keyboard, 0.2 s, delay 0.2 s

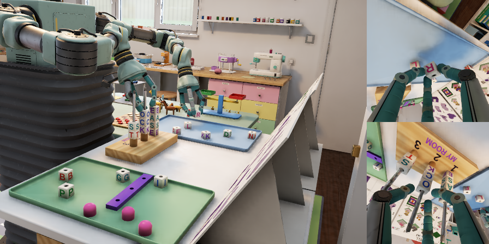R -107 250 1037, 47 86 -21, 42 -1 91, 33, tips 0 -39 147, 15 8 147, -15 9 146. L 59 327 1289, 25 86 -44, 87 0 49, 21, tips 0 30 148, 11 -7 148, -11 -7 148. Base. Camera 395, 2 28 96, 100 -5 0

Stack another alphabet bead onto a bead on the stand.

R> r38 s11 i1 e8 j2 x1 L> a20 r28 s34 q4 x15
